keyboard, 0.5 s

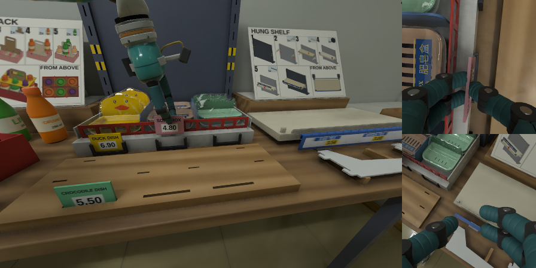R 324 -117 284, -38 83 42, 74 0 67, 23, tips 0 -20 145, 12 19 146, -12 20 146. L -78 104 306, 18 97 17, 17 14 -97, 0, tips 0 7 145, 12 -7 147, -12 -8 146. Base. Head -7 26. Camera 174, 0 44 90, 100 0 0

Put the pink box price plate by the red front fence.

L> d1 f14 i1 q1 l1
